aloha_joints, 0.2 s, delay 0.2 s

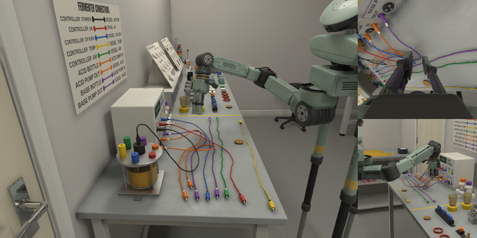R joints 75 99 -70 97 117 -92 57, 703 -132 126, 13 35 -93, -45 -81 -37, 24. Torso joints 595. Base. Camera 692 969 528, 9 -92 -37, -100 -8 -4
[1.306, 1.735, -1.226, 1.689, 2.047, -1.609, 0.989, 0.20, 0.595, 0.000, 0.000, 0.000]

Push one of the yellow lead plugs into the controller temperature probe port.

[1.606, 1.931, -1.233, 1.955, 2.083, -1.640, 1.564, 0.20, 0.594, 0.000, 0.000, 0.000]
